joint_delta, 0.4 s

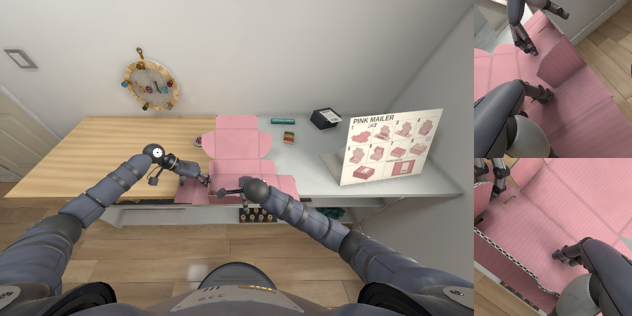R joints 25 20 -58 114 7 -89 56, 430 -27 21, -8 1 -100, 99 11 -8, 96, tips 15 -13 123, 21 102 125, 3 105 124, -13 108 121, -28 105 102. L joints 35 42 -45 86 88 -70 -68, 491 190 15, 2 -3 -100, 0 100 -3, 96, tips 15 13 123, 24 -106 124, 7 -106 125, -10 -40 66, -21 -39 59. Torso joints 725. Base. Head 0 50. Camera 121 0 632, 65 0 -76, 0 -100 0

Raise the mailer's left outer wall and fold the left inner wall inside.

R498499502478512514496500t500500500i499504499m501503501r500499500l500501500 L505487485480480496505500t499497501i500500500m498499502r500500501l500500500 T499 B500500500 E501500
